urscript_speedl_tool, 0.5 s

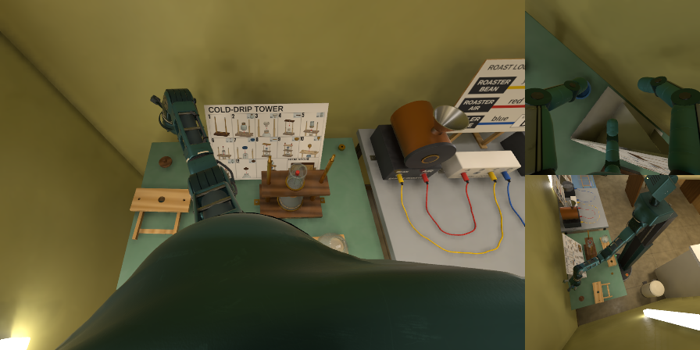R -260 656 565, 12 84 53, 94 -27 21, 77, tips 0 -47 153, 41 24 152, -41 23 152. Base. Camera 1552, 0 88 47, 100 0 0

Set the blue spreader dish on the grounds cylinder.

speedl(in_tool([-0.039, -0.022, 0.069, 0.00, 0.00, 0.00]), a=5)
rq_move(121)
set_thumb([0.000, 0.000, 0.000])
set_index([0.000, 0.000, 0.000])
set_middle([0.000, 0.000, 0.000])
set_base([0.000, 0.000, 0.000])
